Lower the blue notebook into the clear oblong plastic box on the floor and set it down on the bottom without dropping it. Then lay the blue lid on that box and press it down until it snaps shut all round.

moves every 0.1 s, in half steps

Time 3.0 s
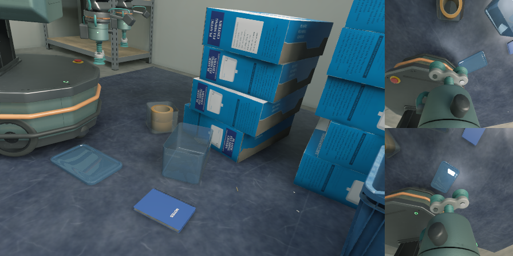C527 R439548442501600501523500403040e429419458 L437550519499600500523500403040e426453577

R500502500 L500502500
R509510494
R521524485501502499500
R533540473501504499500
R544550465501506499500
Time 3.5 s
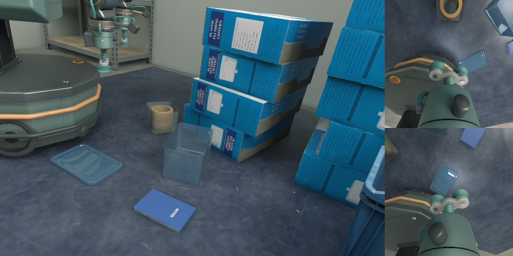C527 R444553438501600501521501402040e434423455 L437550519499600500523500403040e426453577

R557560458501506499500
R562568452501506499500
R565572449503506497500
R567572451503506497500
R567572451503506497500
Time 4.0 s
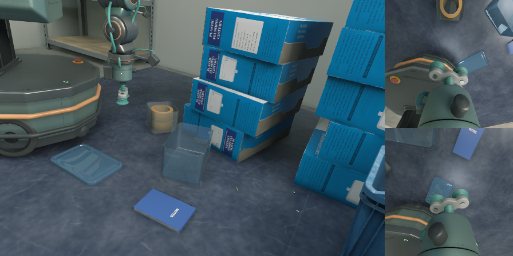C527 R461571425502600504515503401040e447441442 L437550519499600500523500403040e426453577

R568574449501506496500
R565576449501506496500
R562578452500506497500
R560582455501508499500
R558584459503506497500
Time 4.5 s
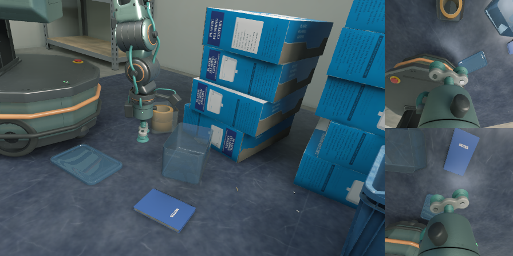C527 R477591412504600505509505401040e454464432 L437550519499600500523500403040e426453577

R554588461501506496500
R551590464501506496500
R545596466501506496500
R540600472501506496500
R533602479501506496500
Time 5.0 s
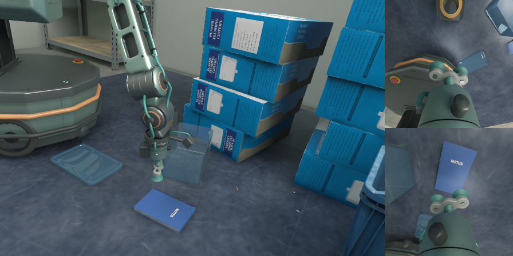C527 R489616403506600506504506400040e455493424 L437550519499600500523500403040e426453577

R526602483503506497500
R517594489
R511580494500502497500
R507560501500502497500
R503542503
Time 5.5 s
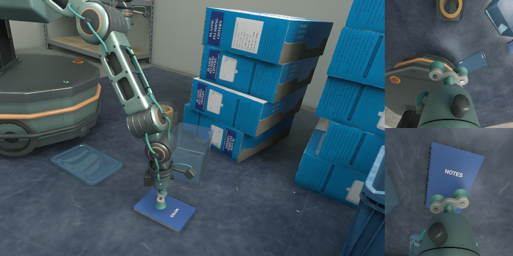C527 R493636400507599507501507400040e447521422 L437550519499600500523500403040e426453577

R501524501
hold
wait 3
R500502500
hold
R500504500
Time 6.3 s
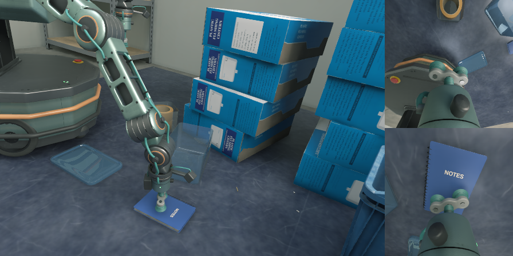C527 R493638400508599507501507400040e445525422 L437550519499600500523500403040e426453577

hold
hold
hold
R499512499500500500460
R496520496
R496522496
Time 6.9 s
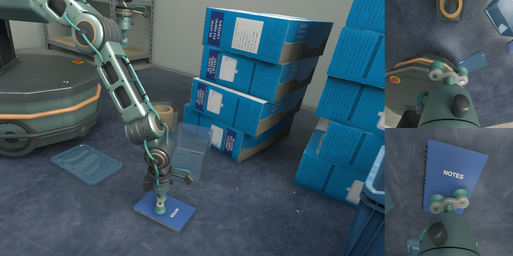C527 R493640400508599507501507400040e443528422 L437550519499600500523500403040e426453577

R497516497
R500512500
R501508501
R501506501
hold
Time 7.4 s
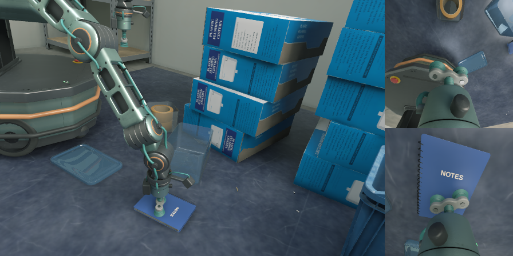C527 R492642400507600507501507400000e441533422 L437550519499600500523500403040e426453577

hold
R503488500
R501466499
R500442497
R500428500500502500500
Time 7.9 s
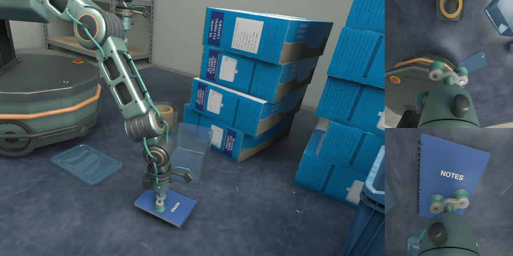C527 R492635400508599507501507400000e446522422 L437550519499600500523500403040e426453577

R501424504499512501500
R504424510499524501500
R506424520499532501500
R507428527499536501500
R510436538500538503500
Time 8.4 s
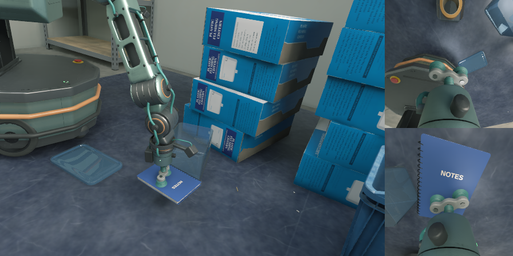C527 R493615404509600504480506402000e454496423 L437550519499600500523500403040e426453577

R511442548500538503500
R512452555499538501500
R514458562499538501500
R517468568499538501500
R517476571499538501500
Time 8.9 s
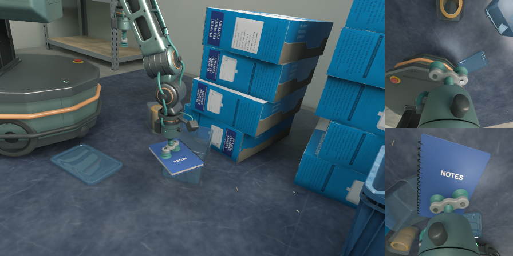C527 R496603418508600501447505415000e456481429 L437550519499600500523500403040e426453577

R517484574500538503500
R517490574500538503500
R518494575500538500500
R517498576500536500500
R517500576500538500500
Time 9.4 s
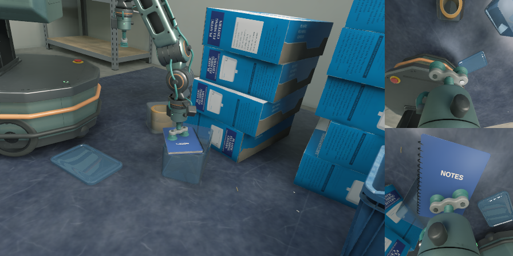C527 R501600438506600498421504439000e459479438 L437550519499600500523500403040e426453577

R517502576500538500500
R517504574500538500500
R517508574500536503500
R517518568500532503500
R512530558500526500500
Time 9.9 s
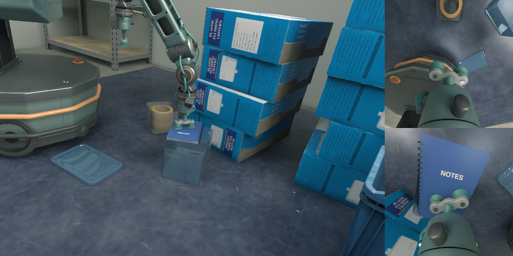C527 R505601457503600497405502468000e461484449 L437550519499600500523500403040e426453577

R507532535501516499500
R503528517
R501516504
hold
R500500500499500499500
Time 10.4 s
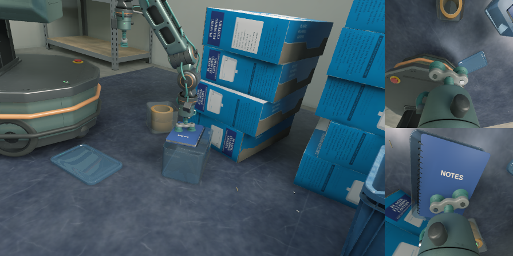C527 R506607463504600497403503475000e461491452 L437550519499600500523500403040e426453577

hold
hold
R504512501501500501500
R507526501
R506542500501500501500
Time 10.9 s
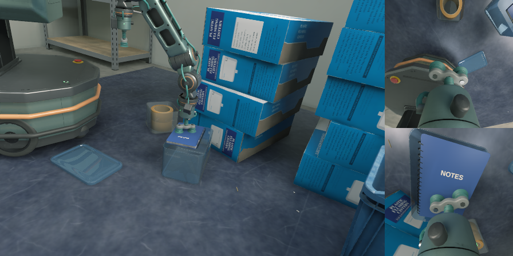C527 R507609463503600497403502475000e461493453 L437550519499600500523500403040e426453577

R501554501503500503500
R501566501
R500576500
R500580500
R499578501
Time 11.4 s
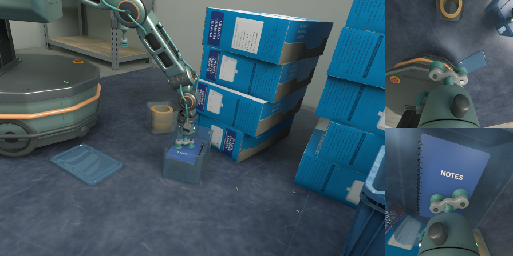C527 R507627463501600499403501475000e458513457 L437550519499600500523500403040e426453577

R500566500
R500554500
R501540499
R500530500
R500520500
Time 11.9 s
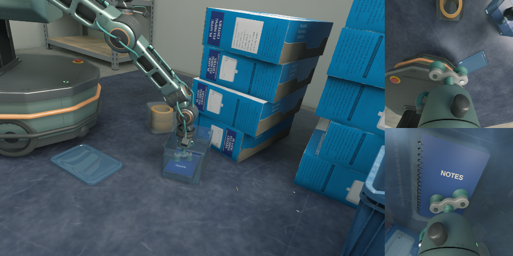C527 R507640463501600499403501475000e450531461 L437550519499600500523500403040e426453577

R500514500
hold
hold
hold
hold
R500504500
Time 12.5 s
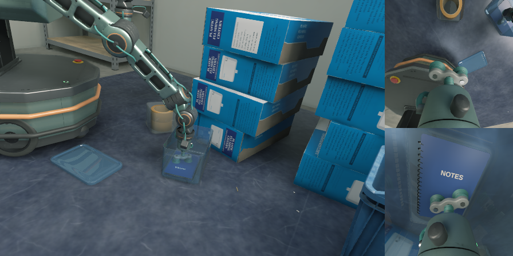C527 R507641463502600499403501475000e449534461 L437550519499600500523500403040e426453577

R500506500
hold
hold
R500504500500500500530
R500498500
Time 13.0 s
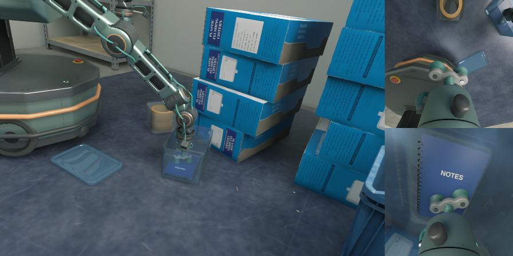C527 R507641463502600499403501475000e448535461 L437550519499600500523500403040e426453577

R501486499
R501470499
R501450499
R500432500
R500412500
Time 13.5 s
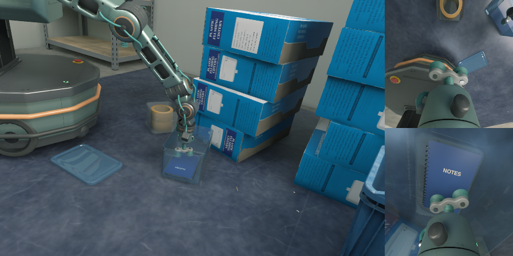C527 R507631463502600499403502475040e456518458 L437550519499600500523500403040e426453577

R499398499
R486394497
R469398494
R439420490
R412446485
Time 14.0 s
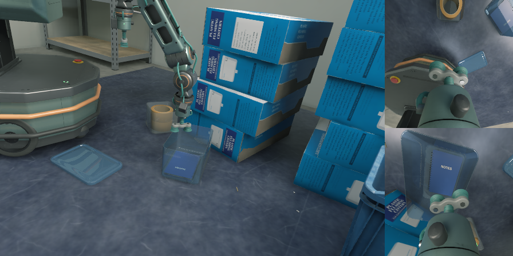C527 R500605462503600499403502475040e461487448 L437550519499600500523500403040e426453577

R395474482e492438463
R388492484e490458465
R386502484e490476465
R387506482500502503500
R387508482
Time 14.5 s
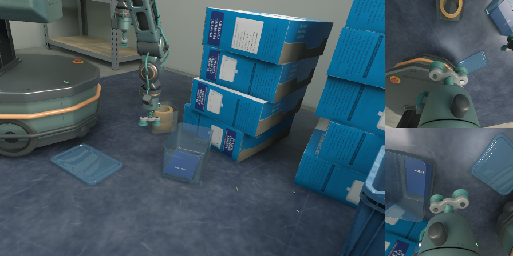C527 R472602458502600499403502476040e458476438 L437550519499600500523500403040e426453577

R388510484500500503500
R387516482
R388522484501500501500
R390530485501500501500
R395542485
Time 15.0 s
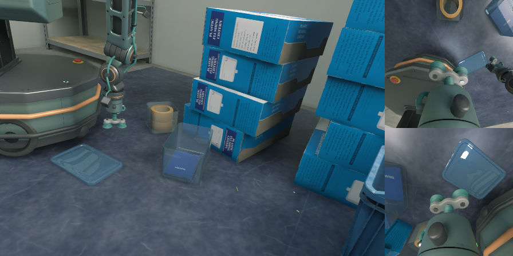C527 R442607453501600499403501476040e457481431 L437550519499600500523500403040e426453577

R405556487501500501500
R415570488
R432584491
R448592493501500501500
R467584496
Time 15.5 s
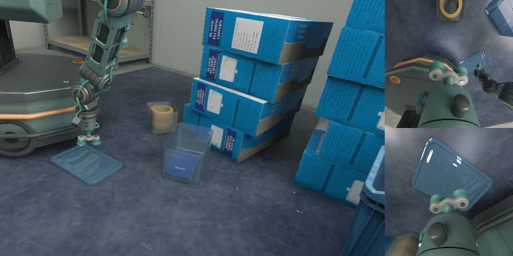C527 R422626451500600500403500476040e455505431 L437550519499600500523500403040e426453577

R483570497
R493552499
R499536501
R500518500
hold
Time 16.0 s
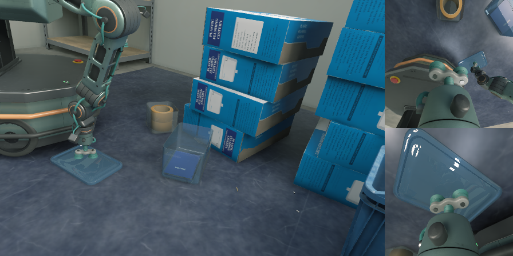C527 R420638450500600500403500476040e453516433 L437550519499600500523500403040e426453577

hold
hold
R500514503500500500460
R501526504
R500528503
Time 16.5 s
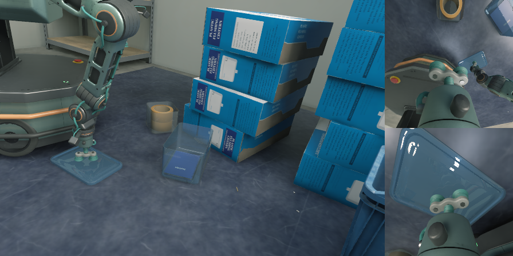C527 R420641451500600500403500476000e453518434 L437550519499600500523500403040e426453577

R501520501
R501514501
R500510500
R500506500
hold
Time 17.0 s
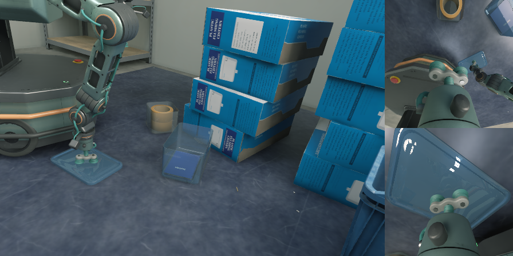C527 R420643451501600500403501476000e452521434 L437550519499600500523500403040e426453577

hold
R506488500
R514470497
R521450496
R527436493500502500500
R537424495500510500500
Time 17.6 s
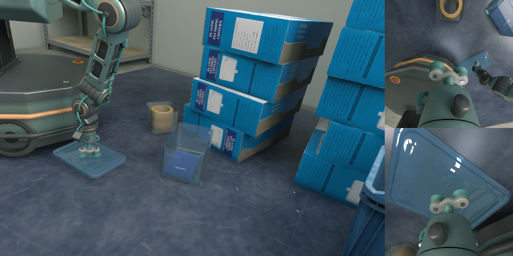C527 R424633450500600500403500476000e454511431 L437550519499600500523500403040e426453577

R545418497499520501500
R555420499499530501500
R564426499497536500500
R574438503499536499500
R579446506500536500500
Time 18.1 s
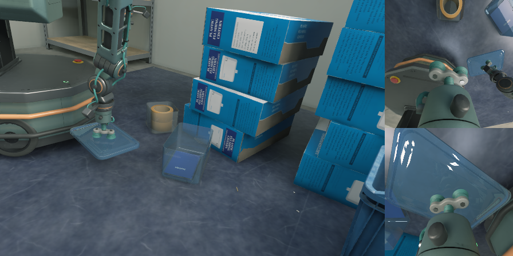C527 R439613450500600500400500502000e455488426 L437550519499600500523500403040e426453577

R586456510500536500500
R590464515499536501500
R592476516499536501500
R596484517499536499500
R597490519499536499500
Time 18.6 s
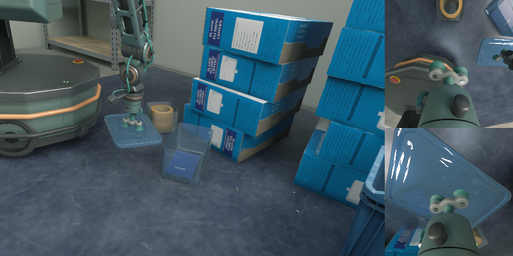C527 R463604453499600500406500535000e456479428 L437550519499600500523500403040e426453577

R596496520499536499500
R597500522500536497500
R596502520500536497500
R597504522500536500500
R596504520500536500500
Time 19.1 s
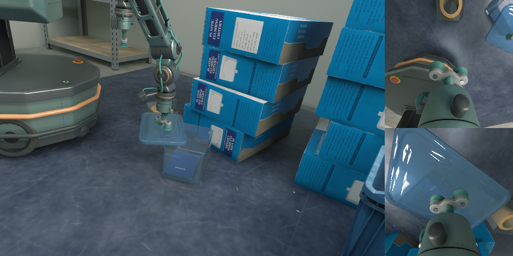C527 R489603459499600500423500564000e459484436 L437550519499600500523500403040e426453577

R596506520499536499500
R590510520499536499500
R573522517500530497500
R554530512500524497500
R532532507
